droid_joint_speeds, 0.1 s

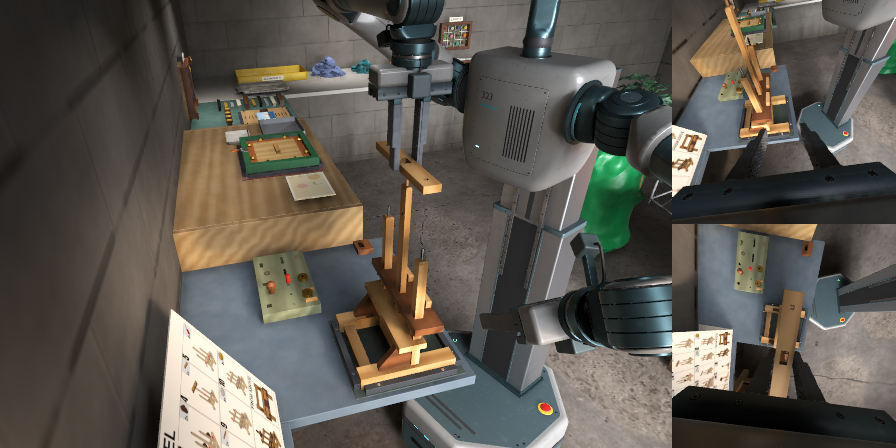R joints 125 5 -99 87 -55 87 8, 528 83 451, 0 0 -100, -94 34 0, 31. L joints 72 65 -68 89 -49 92 -84, 531 335 267, -27 -70 -66, -94 35 0, 60. Torso joints 793. Base. Camera 1054 623 759, -49 -71 -50, -81 58 -3

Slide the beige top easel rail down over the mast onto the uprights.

[-0.02, -0.01, -0.01, 0.04, -0.03, -0.04, 0.04, 0.84, 0.00, 0.01, 0.00, 0.01, 0.00, 0.00, 0.00, 0.53, 0.000, 0.000, 0.000, 0.00]
